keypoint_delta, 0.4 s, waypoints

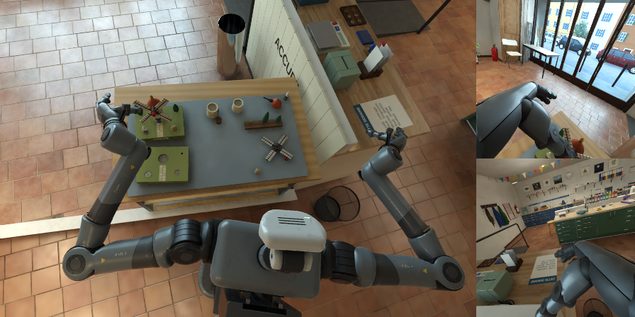R 652 837 442, -3 65 76, 100 0 4, 96, tips 17 -13 122, 29 106 123, 6 107 125, -18 107 121. L -323 795 482, 25 64 72, 95 0 -32, 96, tips 17 13 122, 29 -106 123, 6 -107 125, -18 -107 121. Base. Camera 1184, 9 93 35, 100 -10 0

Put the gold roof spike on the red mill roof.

R500499499500499501500499501t500500500i500500500m500500500r500500500 L500500500t500500500m500500500r500500500 B530503609
